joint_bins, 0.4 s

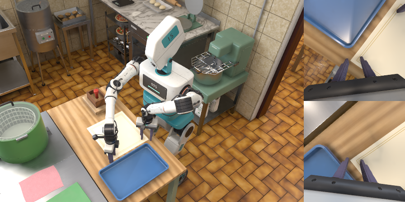R joints 97 -14 -115 37 -65 80 101, 558 58 873, 0 0 -100, -81 -59 0, 46. L joints 129 19 -131 130 106 -49 128, 306 97 873, 1 0 -100, 59 -81 1, 46. Torso joints 325. Base. Camera 1121 855 2266, -54 -48 -69, -69 72 4

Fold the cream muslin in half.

129 130 128 132 128 126 130 81 127 129 128 127 129 128 125 81 128 128 128 128
